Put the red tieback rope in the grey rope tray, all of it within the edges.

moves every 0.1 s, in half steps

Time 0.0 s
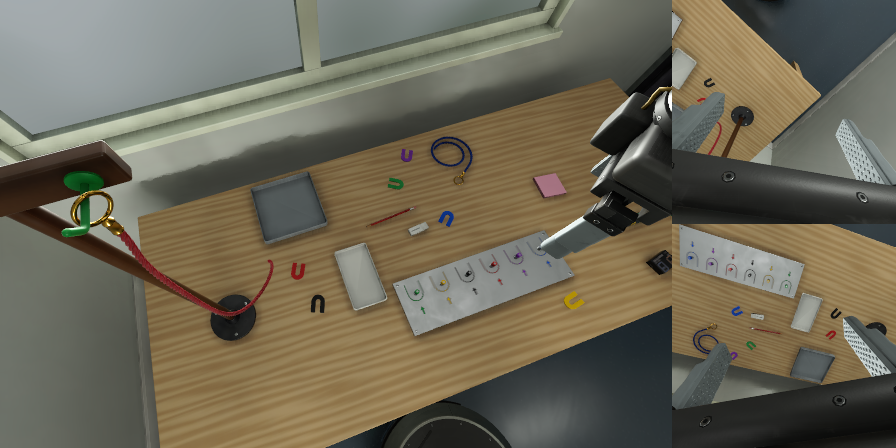C565 R562581288500600500434500425110e618521256 L477574190500600500433500425110e511518136

R500500500500500500490
R493498499501494501500
R483494495502484504484e500492486
R460488490505466510500e498490482
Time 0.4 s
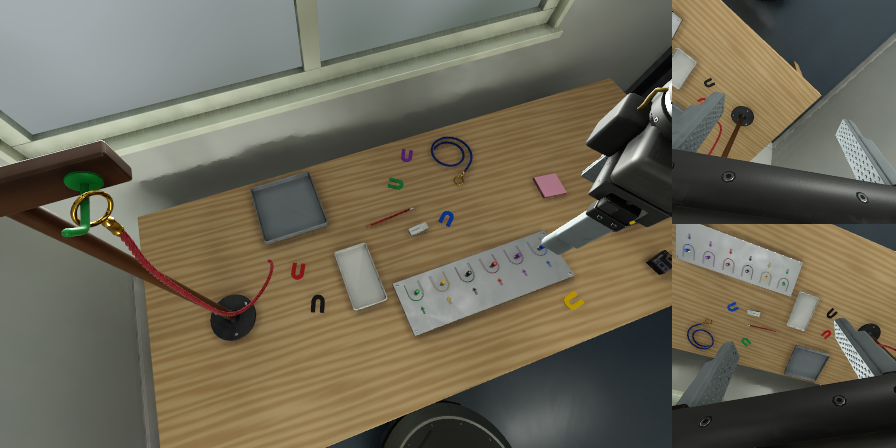C565 R560580287498600500439499421094e617520255 L477574190500600500433500425110e511518136

R436480484510446515493e497492483
R409474481516424521500e490500493
R392470478524406525494e485504502
R380468479529396524500e476512514
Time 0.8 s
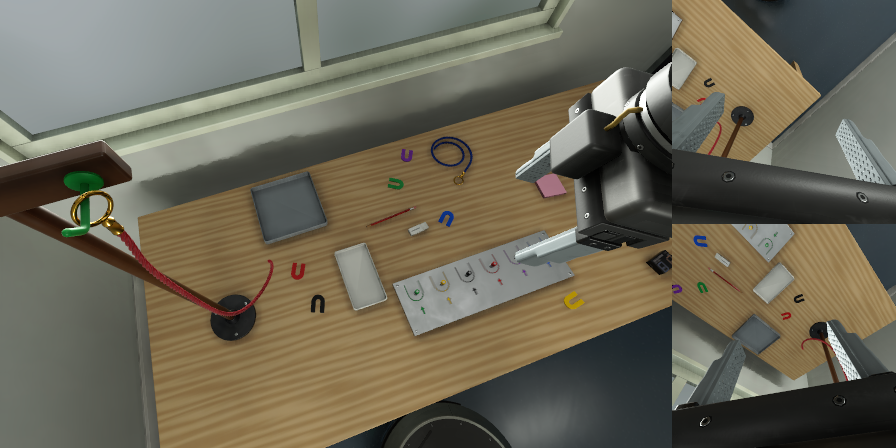C565 R542575283482598507488505401081e615520253 L477574190500600500434500425110e511518136

R378466479535396524494e471516519
R379468480542396523500e467518518
R382470480546398521493e467520518
R388472483552400518500e468516511
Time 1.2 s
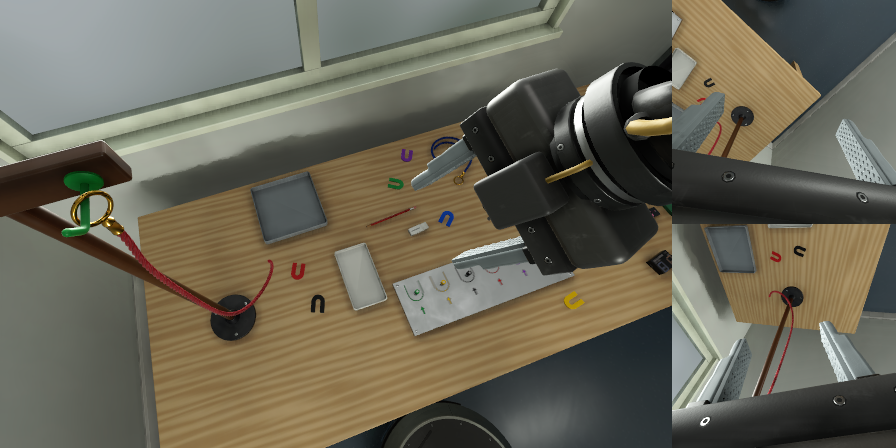C565 R519569279461591514551534421068e608523256 L476574190500600500433500425110e511518136

R388470483557402518494
R391472485561406516500
R393474485567408516493
R396476488571412514500e472512501
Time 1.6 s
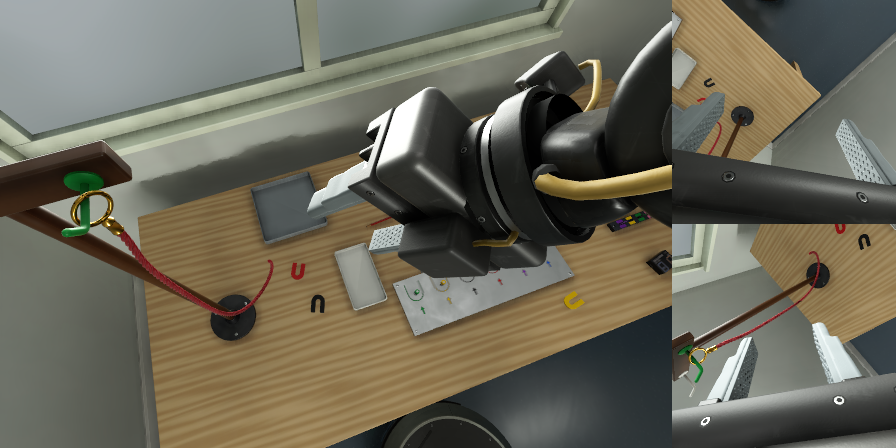C565 R498564276441579519578561486055e602524254 L477574190500600500433500425110e510518136

R398478489575416513494
R401478492581420513500
R405482493584424513493e468518505
R409482495584430513500e466520507
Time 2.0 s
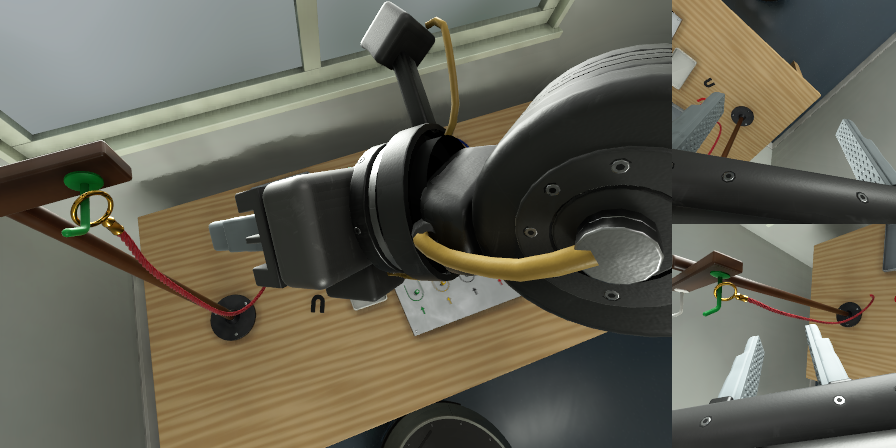C565 R481560274427565521565557550042e595527254 L476574190500600500433500425110e511518136

R416484496580438511494e465526511
R431486498573450510500e471520508
R445490498563460509494e476520508
R462492500546474507500e483514506
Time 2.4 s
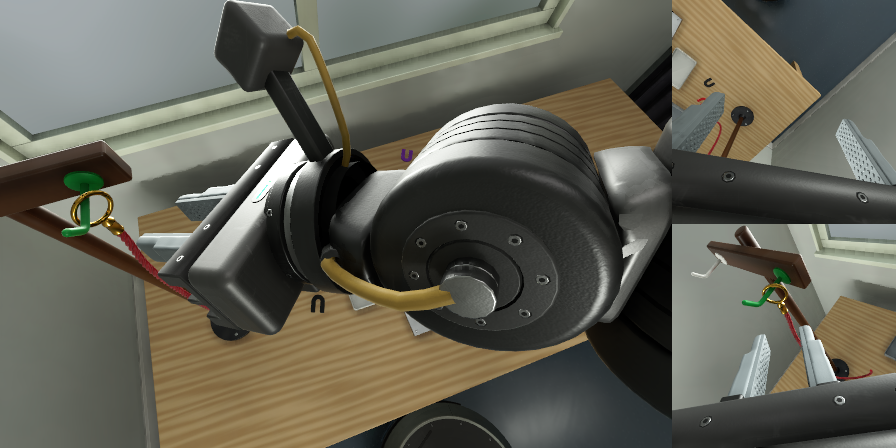C565 R466558273414548520534522592030e589531255 L476574190500600500433500425110e510518136

R476496499531484505500
R489496500516492504500
R496500499507496501500
hold
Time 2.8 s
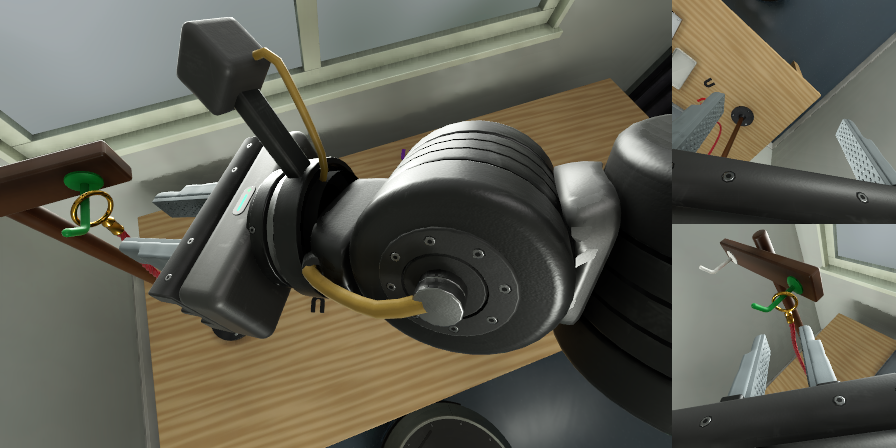C565 R463557273413544520528512595030e587532255 L477574190500600500434500425110e510518136

hold
R497502503
R486512506
R471524511501498501500
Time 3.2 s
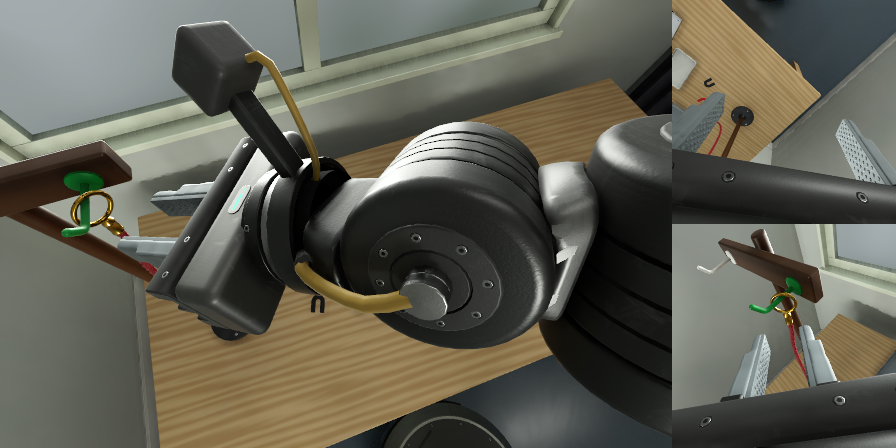C565 R462559274413544520528512595030e586533255 L477574190500600500434500425110e510518136

R454536514503498503500e457540511
R444540516e448548512
R444540516503500503500e446548505
R450530513e452540496
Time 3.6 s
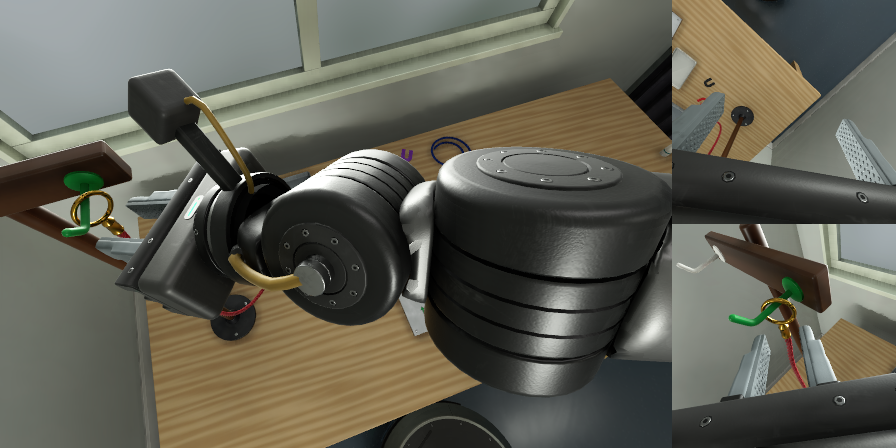C565 R451566277412543520527511596030e577541257 L476574190500600500434500425110e510518136

R461522510e461532491
R473512505e470522491
R487506502e486512495
R496502502
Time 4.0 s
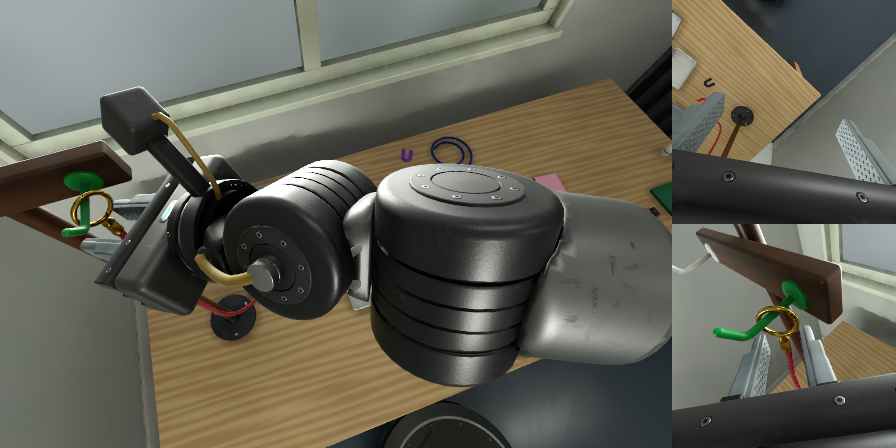C565 R446569278412542521527510596030e570546255 L476574190500600500434500425110e510518136

hold
R501500501500500500470
hold
hold
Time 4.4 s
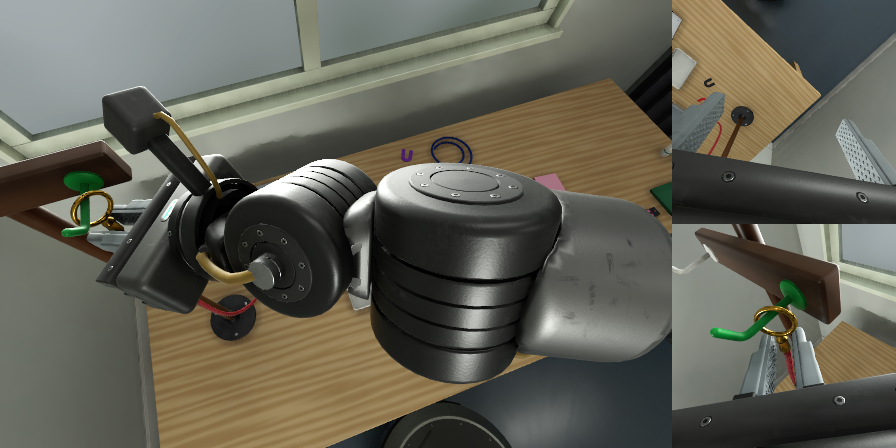C565 R446569278412542521527510596010e570546255 L477574190500600500433500425110e510518136

hold
hold
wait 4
R505490494498500496500
R509484487494500489500
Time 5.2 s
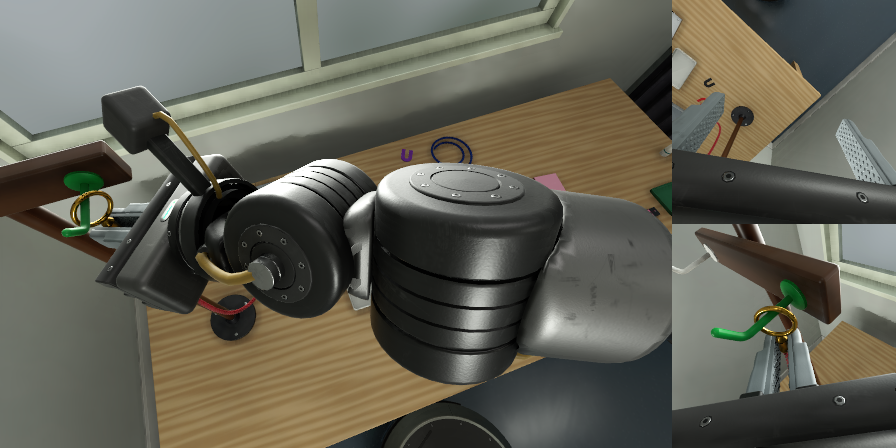C565 R446569278412542521527510596009e570546255 L476574190500600500434500425110e510518136

R515484475488500481500
R517490470485500472500
R517490467485500469500
R515488470485500472500
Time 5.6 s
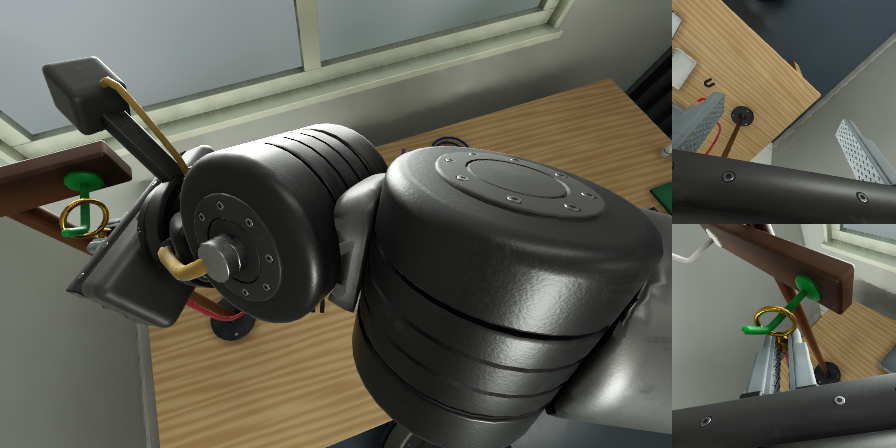C565 R449566274419556517529514595009e566545246 L477574190500600500433500425110e510518136

R513484474486500476500
R515480478489500482500
R515476478495500487500
R513478477
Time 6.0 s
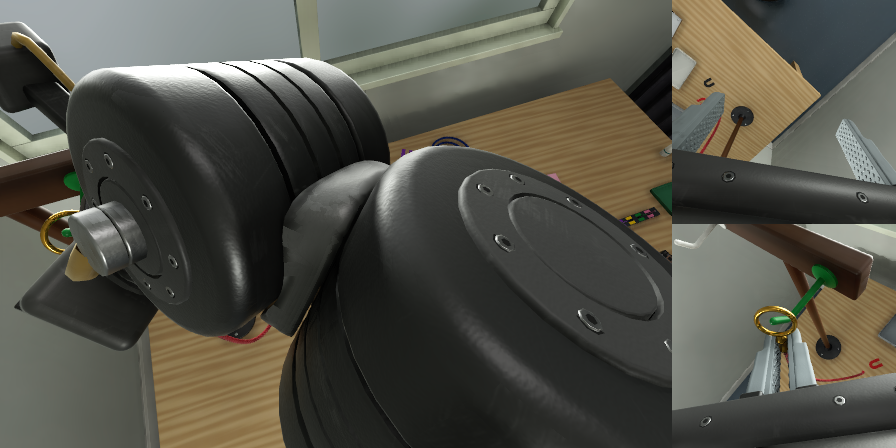C565 R452562268429569511531517593009e558550236 L476574190500600500434500425110e510518136

R514482467
R518488460
R536498468500500497500
R555510483498500493500
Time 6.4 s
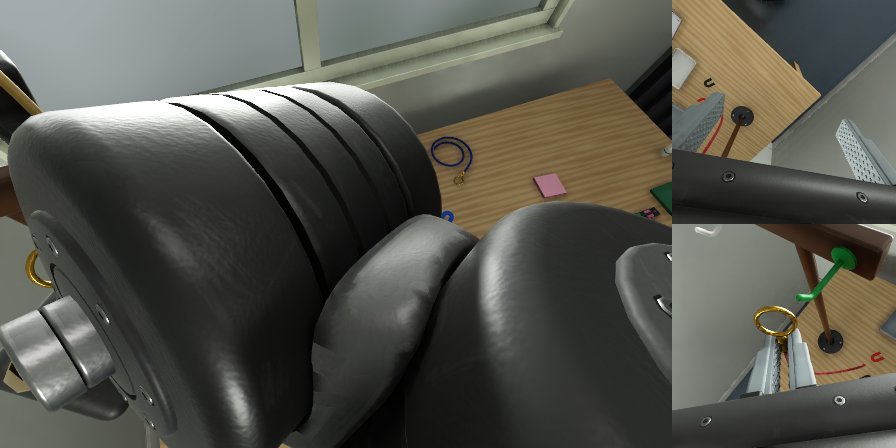C565 R456560262429570512532517593009e563542235 L476574190500600500433500425110e510518136

R571520506498502490500
R579524527498502487500
R582528544497502486500
R582532552497502486500
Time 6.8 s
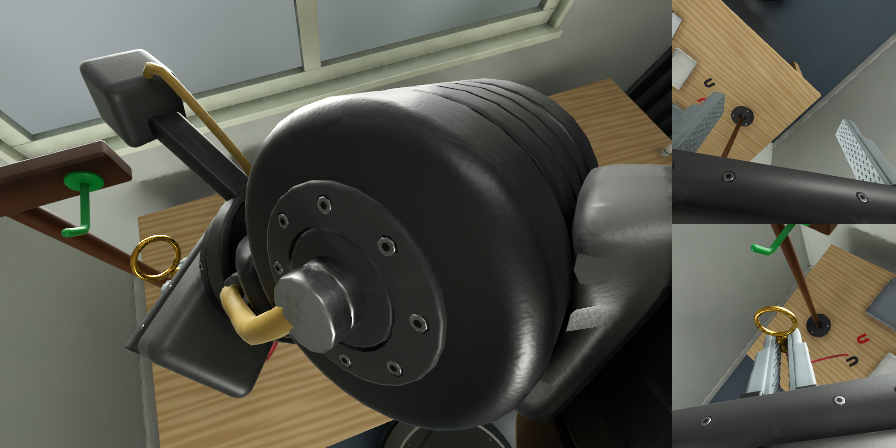C565 R471564265435575512534515593009e577534245 L477574190500600500433500425110e510518136

R584536556497504486500
R588538561498504485500
R591540566498506485500
R593542570498506485500
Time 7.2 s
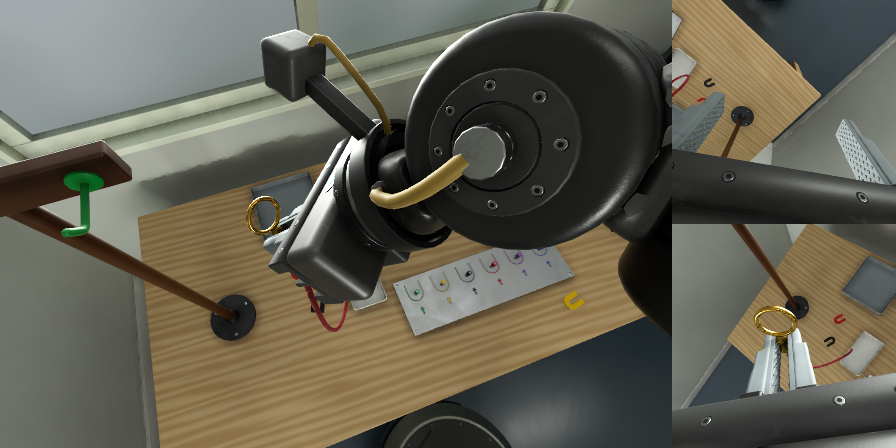C565 R487572277442581512538513592009e590531257 L476574190500600500434500425110e510518136

R593544570495506485500
R592544572497506483500
R592546572497506483500
R590546570497506483500
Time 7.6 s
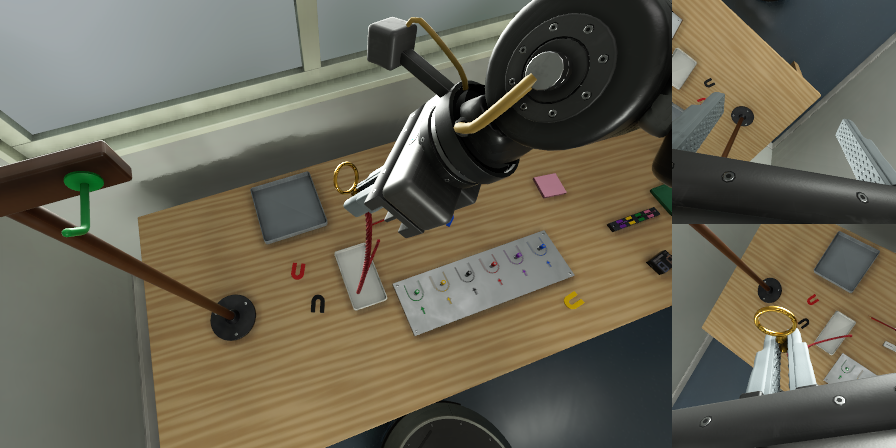C565 R505580292451586513543511590009e601532266 L477574190500600500433500425110e510518136

R590550570495508485500e540522545
R587550571497508483500e531530546
R586554572495508482500e527528539
R586554572494508480500e522526535
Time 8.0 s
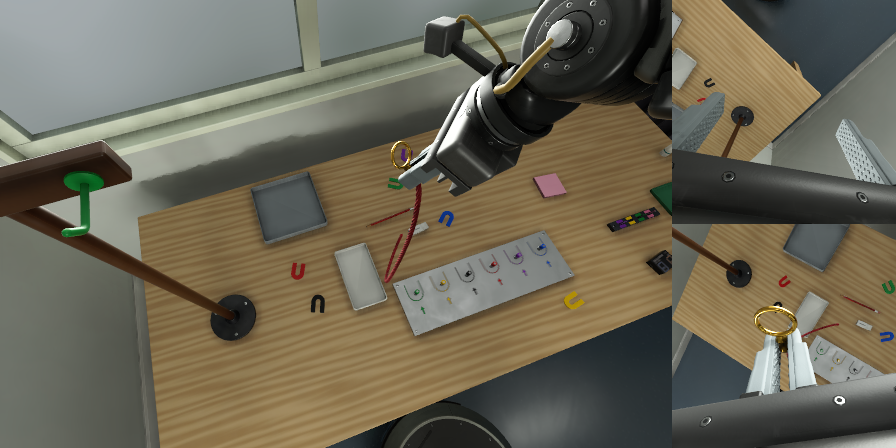C565 R522590306462591512548508587009e608537274 L477574190500600500433500425110e511518136

R586558569494510480500e518528533
R583558566494510480500
R582562565494510480500
R579564562492512479500
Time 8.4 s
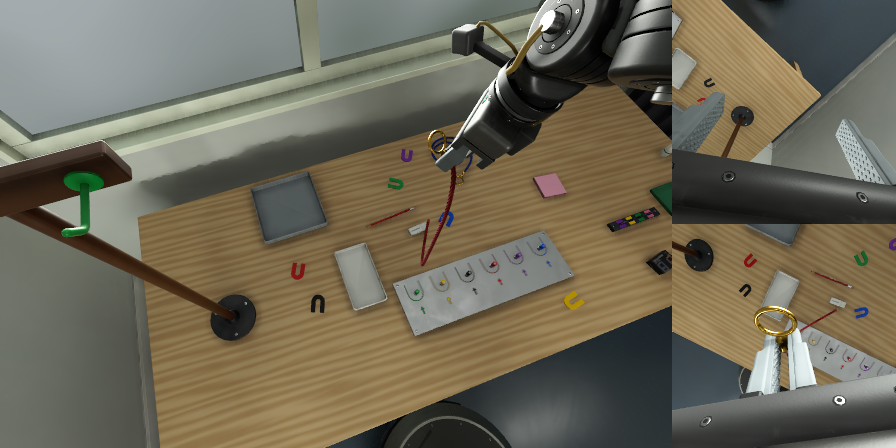C565 R539602319474596510555506584009e611542281 L477574190500600500433500425110e511518136

R573564557492512479500
R564564552491512481500
R554558542492512482500
R546556532492510482500
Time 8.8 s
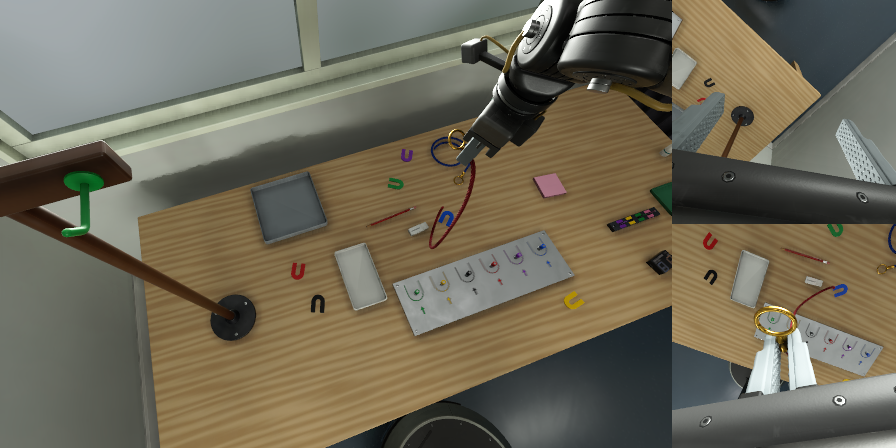C565 R552615330488599505562503578009e608548284 L477574190500600500434500425110e511518136

R535546524492510485500
R527540517492508488500
R520532513494506489500
R514526508497504492500
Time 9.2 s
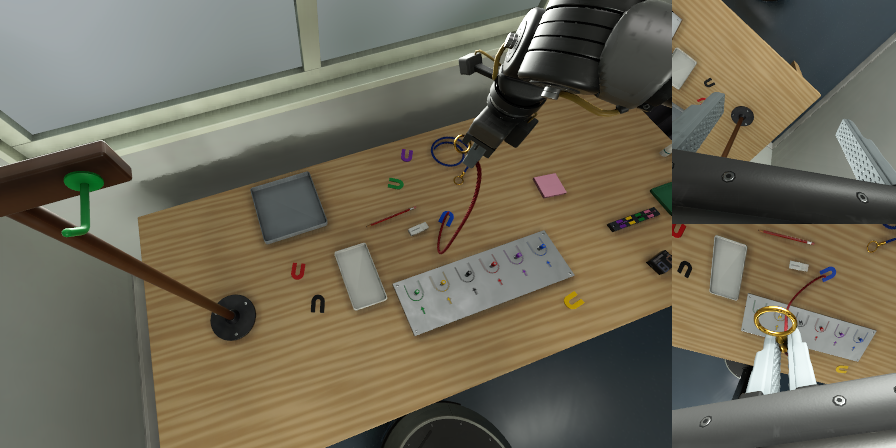C565 R558623334497600501566501575009e602553286 L477574190500600500434500425110e511518136

R507516504497504494500
R506510503
hold
hold
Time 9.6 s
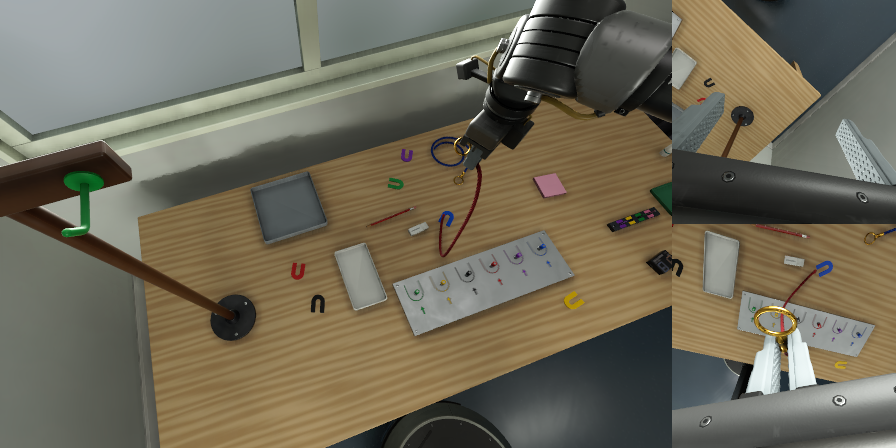C565 R559626335500600499568501574009e600556286 L476574190500600500433500425110e511518136

R501500499
hold
hold
hold
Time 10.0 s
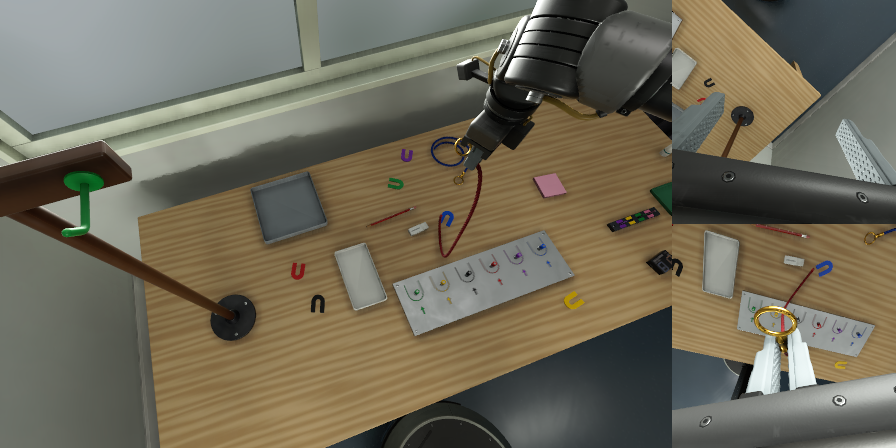C565 R559626335500600500568501574009e601556286 L477574190500600500433500425110e511518136

hold
hold
hold
hold
hold
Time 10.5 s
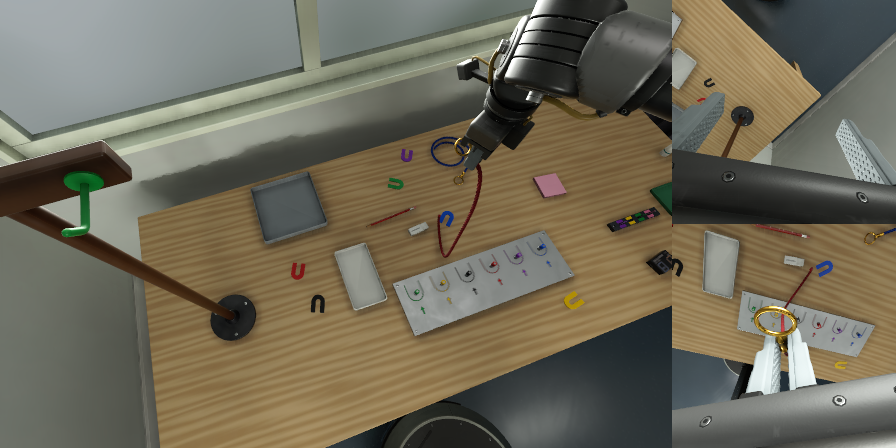C565 R559626335500600500568501574009e601556286 L477574190500600500433500425110e511518136

B502500501
B510500505
B521500510
B532500515
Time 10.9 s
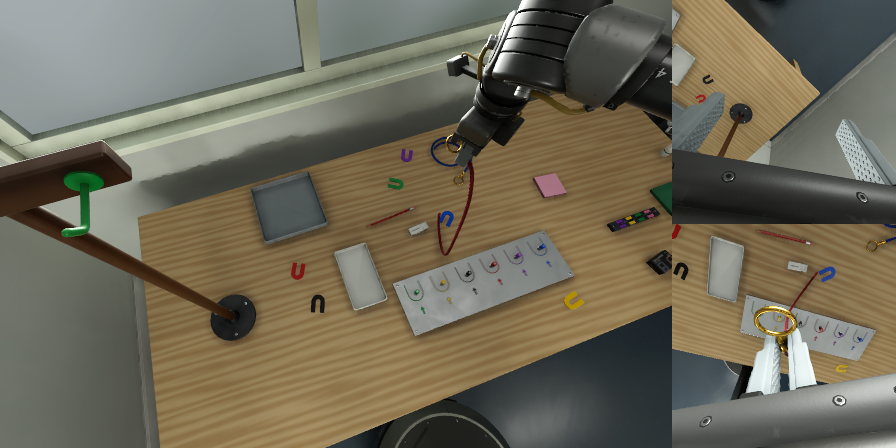C565 R553625337499600500566501575009e596555289 L473573191500600500435500424110e508518138

B542501520
R489506506 B551501525
L493502502 B559502528
R496500499 B563502529
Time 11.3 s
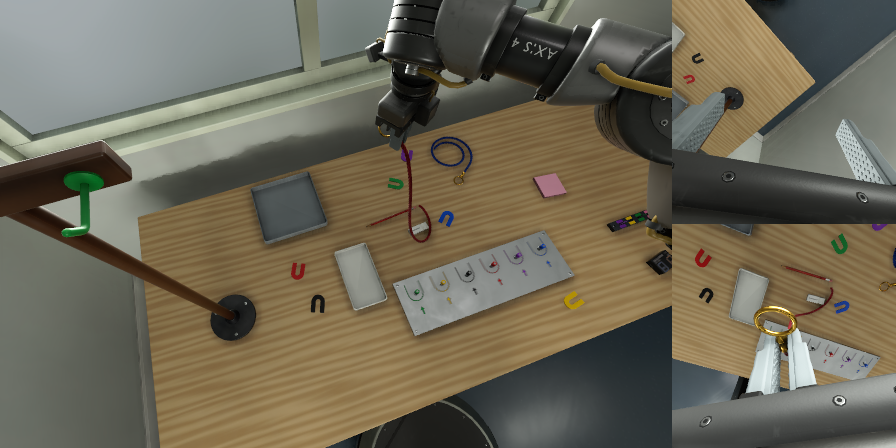C565 R521626347499600499561501580009e571556301 L453574196500600500441500420110e493518144

B566502531
L500500497 B567502530
B566502531
B564502530
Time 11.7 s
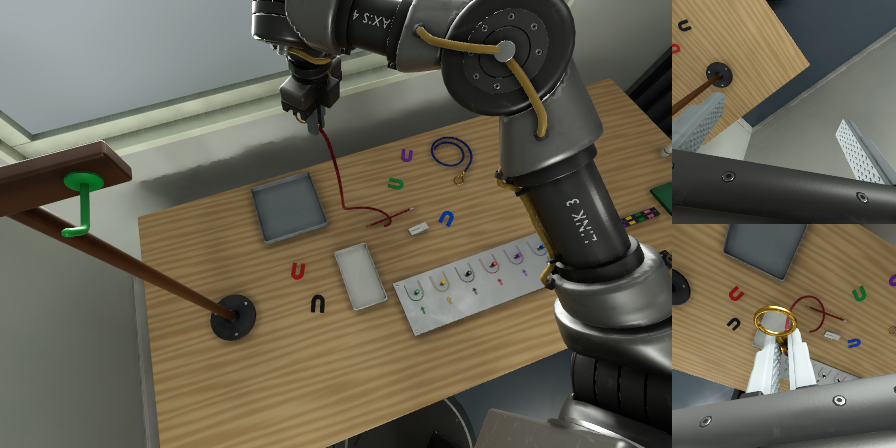C565 R488626355500600499554501584009e537556315 L431574199500600500447500415110e474518151

B560502528
B553501524
B543501520
B534501516
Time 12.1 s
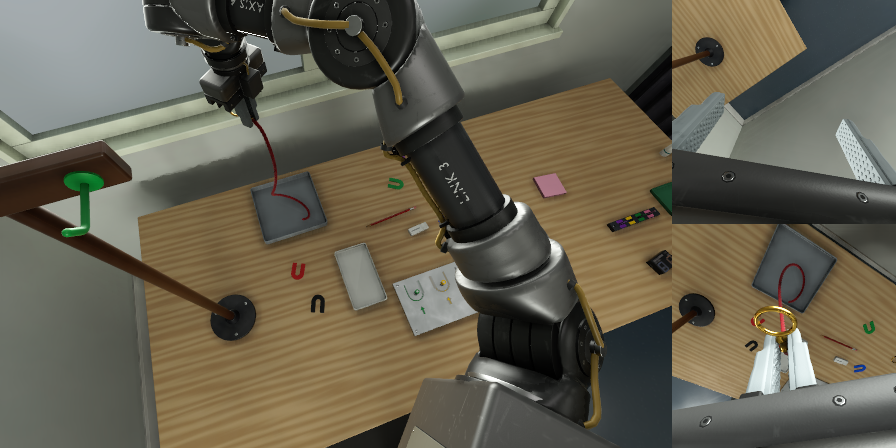C565 R452626361500600499547501588009e508556324 L408574201501600500454500411110e457518156

R510494498 L510496498 B523500511
B512500504
hold
hold
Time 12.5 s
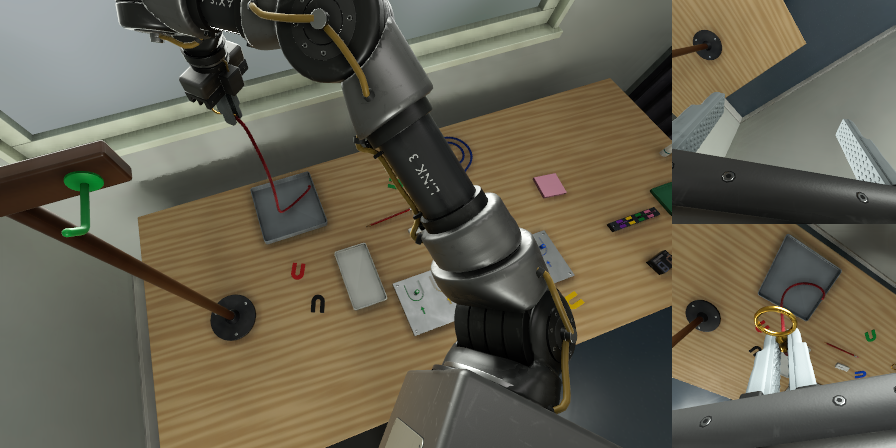C565 R447626362500600499546501589009e500555326 L405574201500600500455500411110e452518158

hold
hold
hold
hold
